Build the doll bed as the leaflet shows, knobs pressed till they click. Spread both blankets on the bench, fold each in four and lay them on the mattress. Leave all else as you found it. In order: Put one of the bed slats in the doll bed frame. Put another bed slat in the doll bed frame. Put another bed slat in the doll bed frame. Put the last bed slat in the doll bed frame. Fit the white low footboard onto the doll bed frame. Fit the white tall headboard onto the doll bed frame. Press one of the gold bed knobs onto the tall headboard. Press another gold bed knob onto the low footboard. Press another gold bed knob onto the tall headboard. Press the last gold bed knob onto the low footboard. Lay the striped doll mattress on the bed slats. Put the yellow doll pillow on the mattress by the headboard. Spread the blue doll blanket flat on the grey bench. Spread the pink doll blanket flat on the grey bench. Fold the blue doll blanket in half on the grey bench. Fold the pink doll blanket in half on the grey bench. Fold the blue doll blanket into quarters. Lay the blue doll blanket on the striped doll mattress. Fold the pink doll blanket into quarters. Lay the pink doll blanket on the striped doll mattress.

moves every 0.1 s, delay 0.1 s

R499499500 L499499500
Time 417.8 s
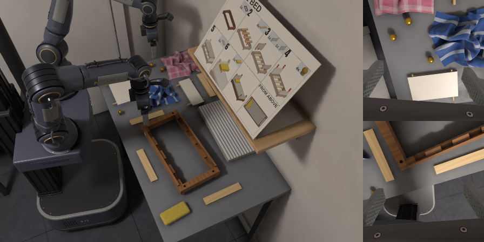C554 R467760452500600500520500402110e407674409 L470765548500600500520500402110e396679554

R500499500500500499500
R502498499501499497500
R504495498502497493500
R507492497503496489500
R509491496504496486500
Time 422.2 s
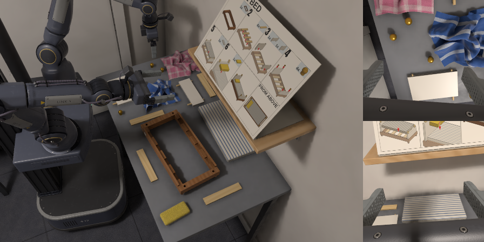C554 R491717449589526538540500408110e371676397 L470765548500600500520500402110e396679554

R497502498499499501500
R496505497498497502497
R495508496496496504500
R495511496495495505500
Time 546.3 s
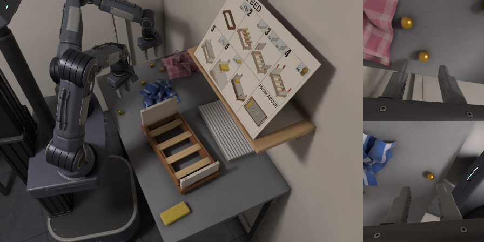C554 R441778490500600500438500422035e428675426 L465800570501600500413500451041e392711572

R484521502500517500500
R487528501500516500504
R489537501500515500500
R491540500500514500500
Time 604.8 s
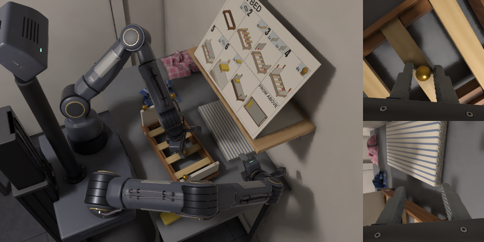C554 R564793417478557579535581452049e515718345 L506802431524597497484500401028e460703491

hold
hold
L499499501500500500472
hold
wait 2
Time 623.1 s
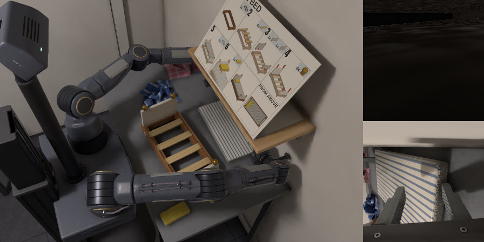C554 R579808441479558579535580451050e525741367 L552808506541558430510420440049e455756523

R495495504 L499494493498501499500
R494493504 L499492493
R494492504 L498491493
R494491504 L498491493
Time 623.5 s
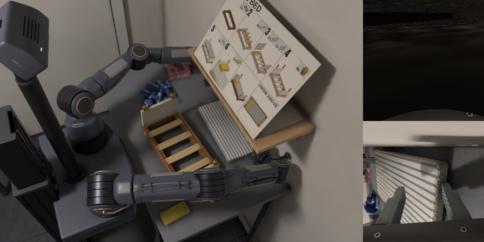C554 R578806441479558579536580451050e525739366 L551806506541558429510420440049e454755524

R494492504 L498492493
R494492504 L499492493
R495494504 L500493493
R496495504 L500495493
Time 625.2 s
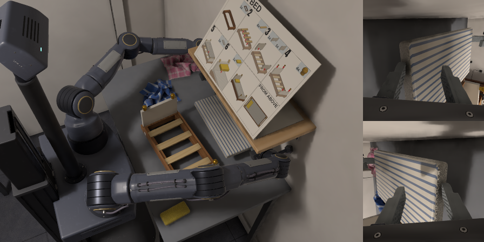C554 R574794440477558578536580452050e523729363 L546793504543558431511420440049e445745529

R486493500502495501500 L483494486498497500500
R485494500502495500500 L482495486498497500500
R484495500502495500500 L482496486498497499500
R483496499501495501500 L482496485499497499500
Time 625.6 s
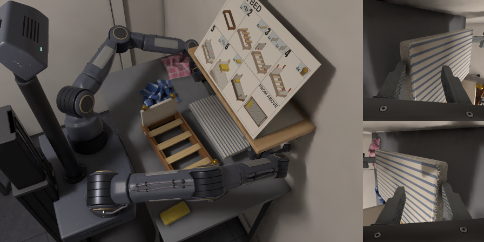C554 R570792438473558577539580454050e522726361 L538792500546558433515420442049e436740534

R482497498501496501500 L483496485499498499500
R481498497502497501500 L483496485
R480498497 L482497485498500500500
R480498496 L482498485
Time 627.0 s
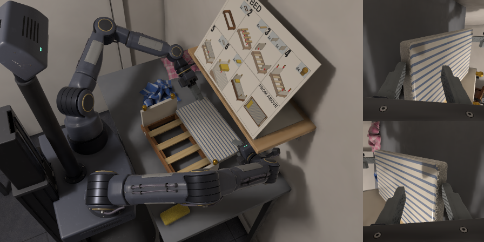C554 R559791432469558576541580456050e517718354 L524791493549558435517420442049e421732538

R488499500 L493498490
R485499498 L490499488
R483499497 L488499487
R482499497 L487499487
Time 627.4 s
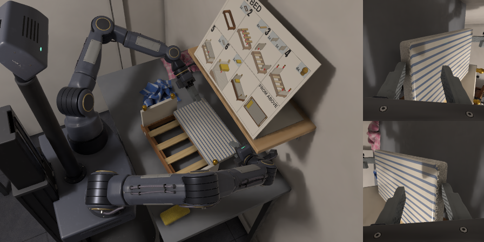C554 R555791429469558576541580456050e516715351 L520791490549558435517420442049e418731538

R482499497 L487498487
R481499497 L487499487
R481498497 L487499487
R482499497 L487499487
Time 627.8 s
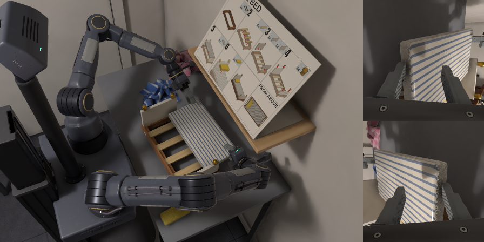C554 R549791426470558576541580456050e513712347 L515791487549558435517420442049e414729538

R482499497 L487499487
R482500497 L487500487
R483501498502499500500 L488501488499501498500
R485503499 L490502489e494507503
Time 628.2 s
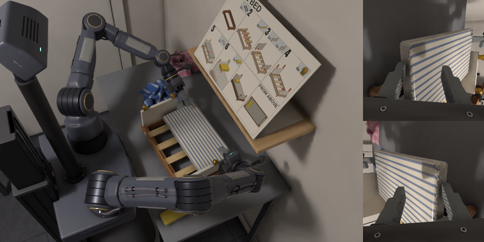C554 R544792423470558576542580456050e510709344 L509792484549558435517420442049e410728538

R489504501502499500500 L494503491e497509503
R493504503 L498503493
L500502495499501499500
R495501504502499501500 L501500495
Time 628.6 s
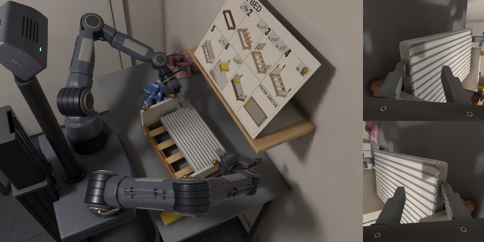C554 R542793422470558576542579456050e510709343 L508793483550558435516420442049e408729539

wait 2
R496499504
R496499503 L500499496
R498499501 L499499498
R499499499 L498499500
R502499496 L498499504
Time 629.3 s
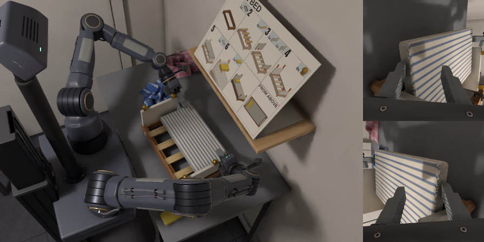C554 R542793422470557576542580457050e510710343 L507793483549557435516420442049e408729539

R506499493 L497499510
R511499490 L497498515
R513498489 L497498517
R511498490 L498498514
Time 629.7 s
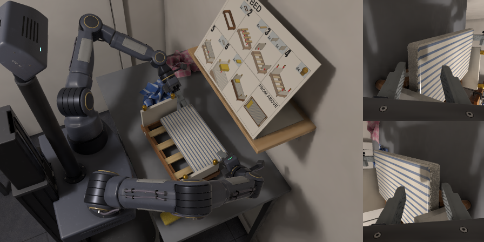C554 R545793419469556577542580458049e511712342 L506793488549557434515420442048e405731539

R507498493 L499498510
R503499497
L499499501
hold
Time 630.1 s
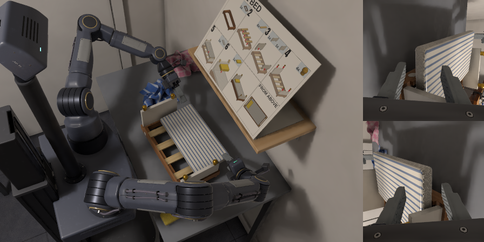C554 R548793417469556577542580458049e512712342 L506793491549557434515420442048e405731540

hold
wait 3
L500500499
hold
hold
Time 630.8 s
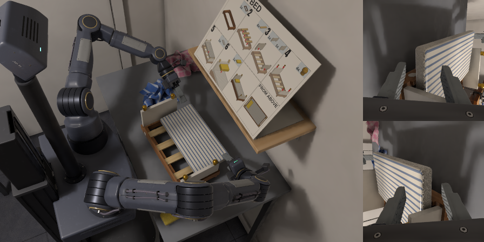C554 R548793417469556577542580458049e512712342 L506793491549557434515420442048e405731540

L499499499
R500499499500500500503 L499498500500500500503
R500498500499501498500 L498496501501500501500
R501497502498501495507 L497494503503499502508
R503495505497502491500 L494490506506498504500
R506493506495504488508 L493485510509498506514
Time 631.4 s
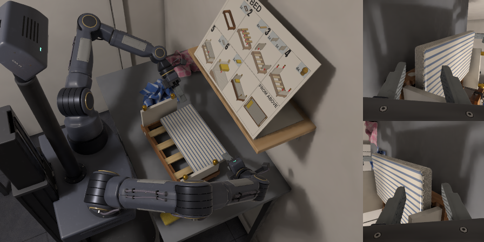C554 R549792418473559576545578456056e510709342 L506791492549559436517422440052e404726538

R506492507494505486500 L491482512510498507500
R507491507493505485505 L491482512510498508505
R507491508493505484500 L490482512510498508500
R507491508493505484505 L490482513510498508506
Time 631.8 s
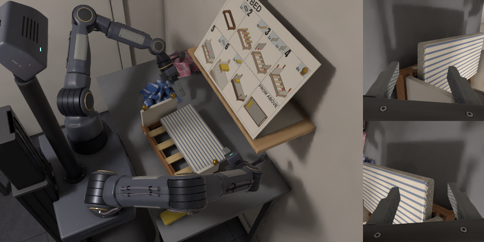C554 R551790421488568572555566448066e506703344 L503785496545571445526431432067e404714533

R505493511493505485500 L487482514511498508500
R502494516493505487504 L484483513510498509506
R497497523492506488500 L480484513509497509500e493476481
R492500529491507489505 L478484514509497509505e491477481
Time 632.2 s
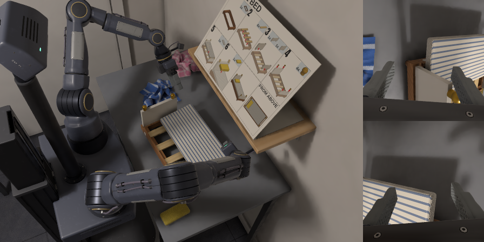C554 R554787426510576565563546437075e500693350 L497778502536584459537447424079e402698522

R489501534491507490500 L475484515510497509500e491478479
R488502534492508490505 L475485514510497509506
R487502536492508490500 L475485514509497509500
R487502534491507491504 L475485514509497509506
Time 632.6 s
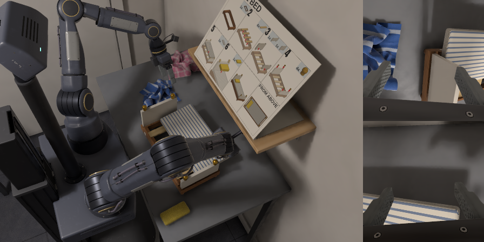C554 R550788440528580553561528426085e493686370 L487771509526592472546463419090e398689513

R488504533490507493500 L474484515509497509500
R489506530490506495500 L474484514509497509506
R490511526489505500500 L475484514509497510500
R490515521487505504500 L475484513509497510506
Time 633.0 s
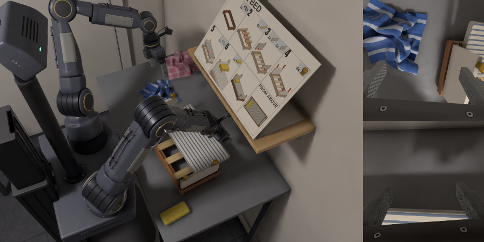C554 R545790453539583539556512418089e480685398 L477765515515598485553479418102e396683505

R490518517487504507500 L476484513509497509500
R491517514488503508500 L477484512509497508500
R493514510490503507500e493518531 L482488509507498507500
R495509506493502504500e494514522 L488492505504499505500
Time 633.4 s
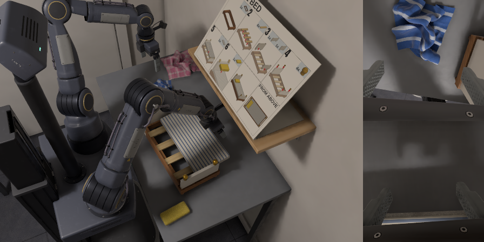C554 R542796460533591523551504414089e475690412 L468760520504600496558494419108e394679499

R497504503e497507510 L494496502502500502500
Re500502503
hold
hold
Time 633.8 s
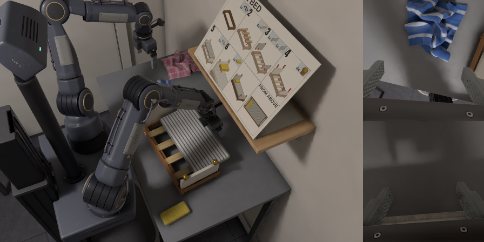C554 R541799462530594517549500413089e473694417 L465758521500600500559500419108e393678497

hold
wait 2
R500499498 L500499498
hold
hold
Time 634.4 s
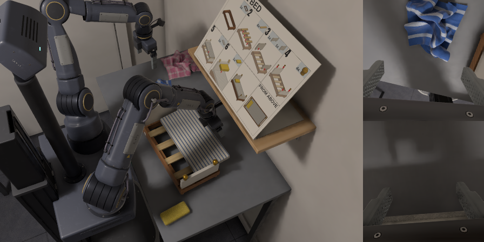C554 R541799461530594517549500413089e473694417 L465758521500600500559500419108e394678498

hold
R497499498500500501500
R494500496499500502500
R489500493498500503500
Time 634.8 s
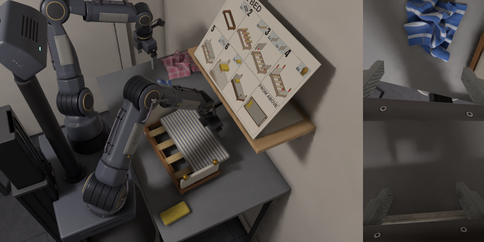C554 R540799461529594516549500413089e473693417 L466758521500600500559500419108e394678498

R485501491498500504500
R483500490498500505500
R482501489497500506500
R481500488496500506500
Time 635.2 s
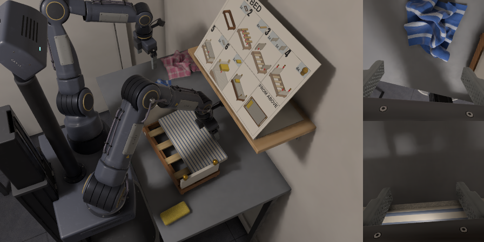C554 R534800458524596514549500413089e472692416 L466758521500600500559500419108e394678498

R481500488496500507500
R481500489496500507500
R481500489497500507500
R484499491497500506500
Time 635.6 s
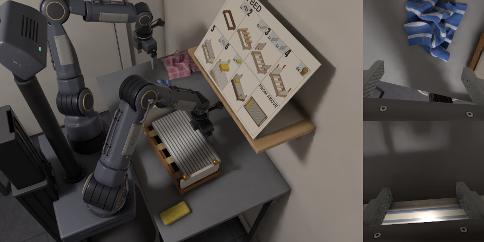C554 R527800453514599508549500413089e471690414 L466758521500600500559500419108e394678498

R487499492498500504500
R491500494499500502500
R492500495
hold
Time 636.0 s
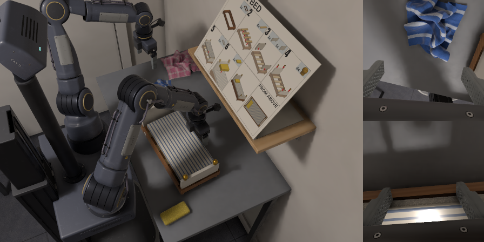C554 R522800451510599506549500413089e470688413 L466758521500600500559500419108e394678498

R497499497
hold
hold
hold
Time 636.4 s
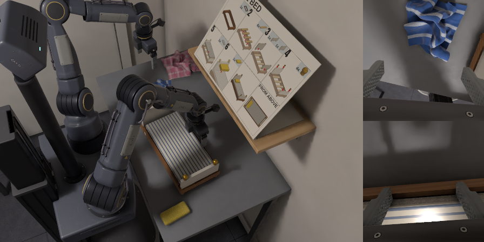C554 R521800450510599506549500413089e470688412 L466758521500600500559500419108e394678498

R500499499
R501494500501500498500
R501488499502500497500
R497482493502500496500
R491480484501500497497
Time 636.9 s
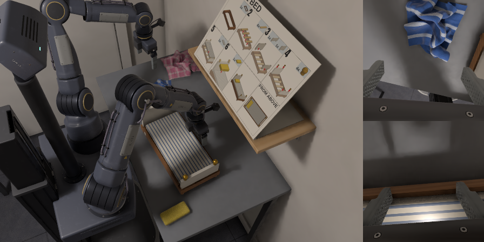C554 R522798450512599507549500413089e468687411 L466758521500600500559500419108e394678498

R483483473500500501500
R477487464498500505500
R473491458496500507500
R471492457495500508500e489487475
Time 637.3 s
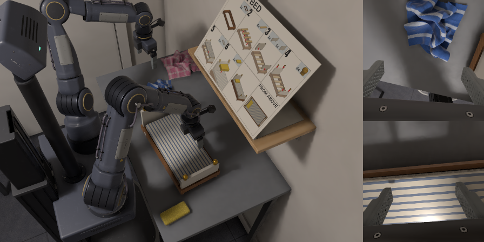C554 R516791441511599507549501413086e463679402 L465758521500600500559500419108e394678498

R470493456495500508500
R469492457495499509500
R469493457495499509500
R469493458495499509500
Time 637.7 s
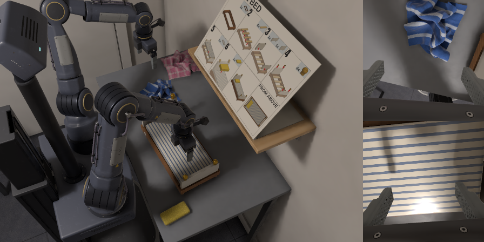C554 R503788421499600500550500413086e459673387 L465758521500600500559500419108e394679498

R468493457494499509500
R469494458495499508500
R475495457495500507500
R483497457496500506500
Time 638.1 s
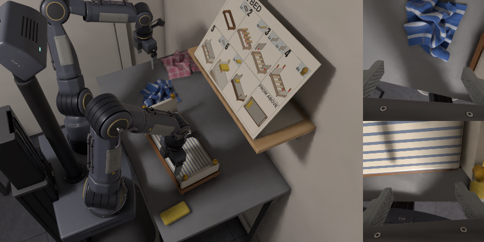C554 R491786406488599493551500414086e456670377 L466758521500600500559500419108e394679498

R494500454e499498473
R503504453499500502500e502500477
R510510455
R514515458
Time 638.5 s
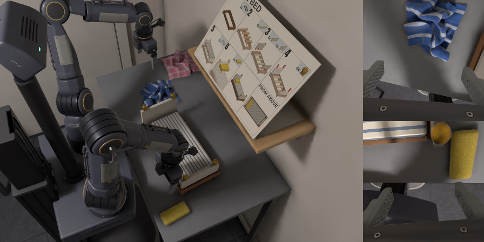C554 R488786388482598490551501414086e456669365 L466758521500600500559500419108e394678498

R516521465
R516525470
R512522479
R508515487
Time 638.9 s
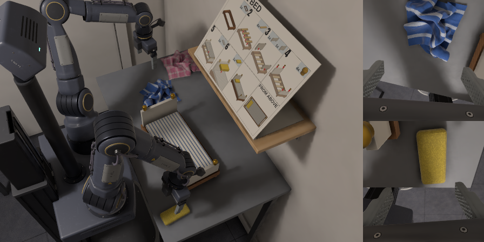C554 R495795372482598490551501414086e466672368 L466758521500600500559500419108e394678498

R504507494
hold
hold
hold
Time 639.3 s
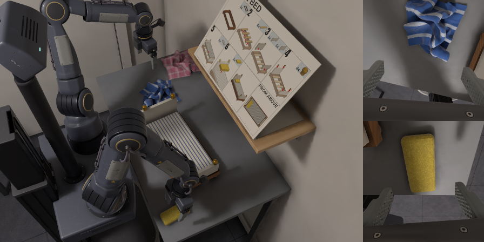C554 R497798370482598490551500414086e469673370 L466758521500600500559500419108e394678498

hold
hold
R499499500
hold
R499500500
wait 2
R500502500502500498496
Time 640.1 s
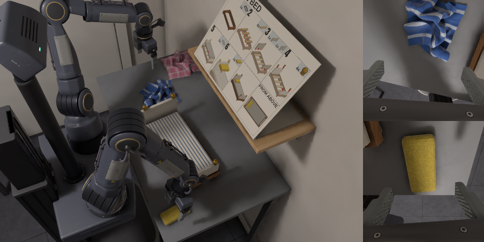C554 R497798370482598490551500414086e469673370 L466758521500600500559500419108e394678498

R500506500504500496491
R500512501507500493500
R500517502510500490485
R500520502511500489500
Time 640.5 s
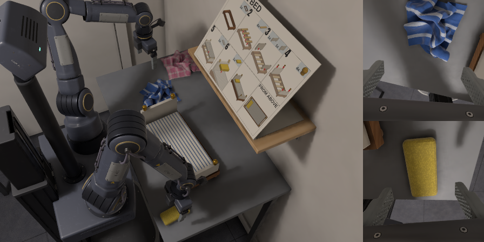C554 R497801370487599495551502414086e469673367 L466758521500600500559500419108e394678498

R501521501510500490494
R501521500507500492500
R500520500504501495500
R499515500
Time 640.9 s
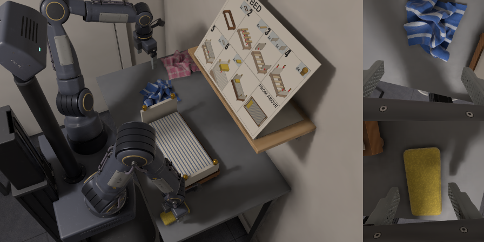C554 R498810371501600509551507414068e479677360 L466758521500600500559500419108e394678498

R499510500
R499505500
R499501500500500500497
R499499500500500500497
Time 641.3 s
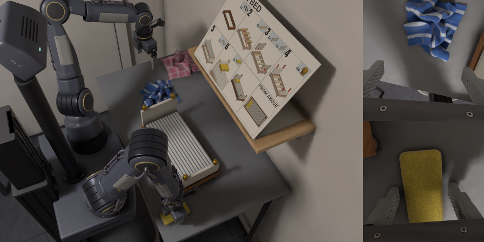C554 R498814371502600509551507414068e483679359 L466758521500600500559500419108e394678498

R500499500500500500497
R500500499500500500497
hold
hold
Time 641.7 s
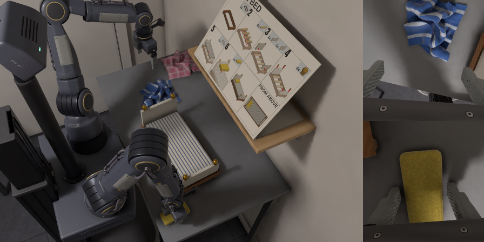C554 R498814371502600509551507414065e482679359 L466758521500600500559500419108e394678498

R499499500
hold
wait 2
R499500500500500500497
R499500500500500500496
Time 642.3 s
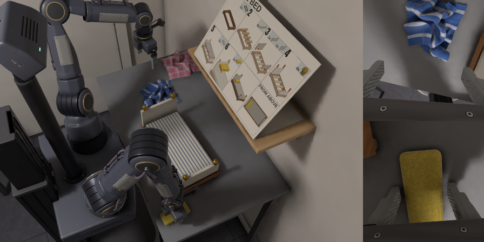C554 R498814371502600509551507414065e482679360 L466758521500600500559500419108e394678498

hold
hold
hold
R500499499500500500497
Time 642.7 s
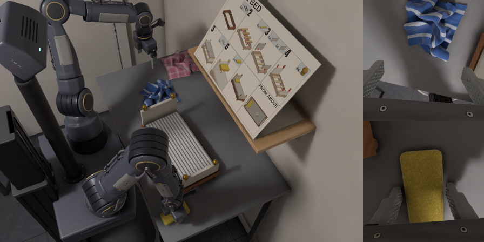C554 R498814371502600509551507414061e482679360 L466758521500600500559500419108e394678498

hold
R499500499501500500497
hold
R499500500500500500497
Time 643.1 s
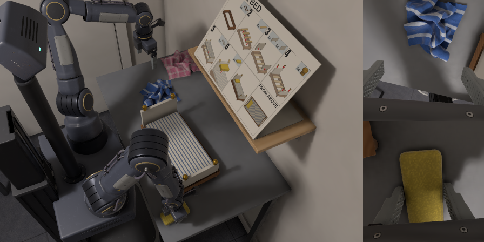C554 R498814371502599510551508414055e482679359 L466758521500600500559500419108e394678498

hold
R500499500500500500497
hold
R499500499500500499497
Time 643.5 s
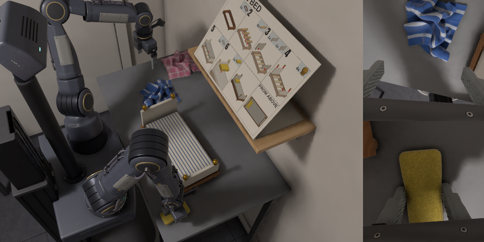C554 R498814371502599510551507414049e483679359 L466758521500600500559500419108e394678498

hold
R499500500500500500497
R500499500
R500499500500500500497
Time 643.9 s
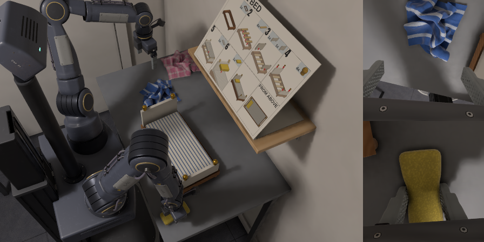C554 R498814371502599510551507414043e483679359 L466758521500600500559500419108e394678498

hold
R499500499500500500497
hold
R499500499500500500497
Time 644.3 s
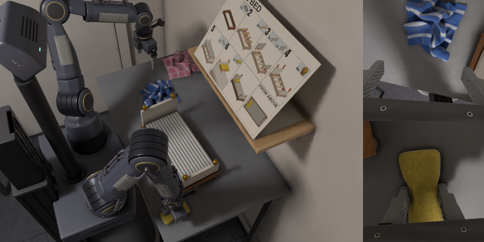C554 R498814371502600510551507414039e482679359 L466758521500600500559500419108e394678498

hold
R499499500500500500497
hold
R500500500500500500497
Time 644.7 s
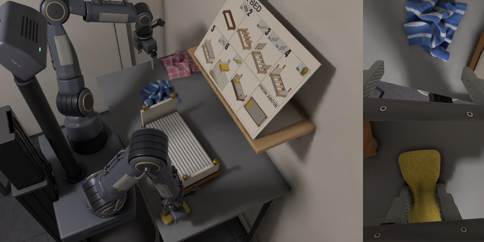C554 R498814371502600510551507414035e482679359 L466758521500600500559500419108e394678498

hold
R500500499500500500497
R499499499
R499499499500500500497
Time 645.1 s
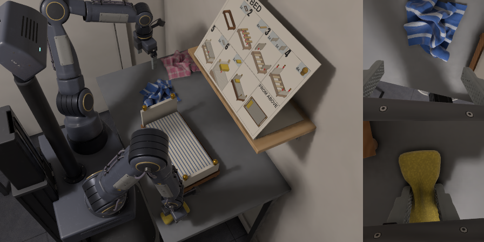C554 R498814371502600510551507414031e483679359 L466758521500600500559500419108e394678498

hold
R499500500500500500497
hold
hold
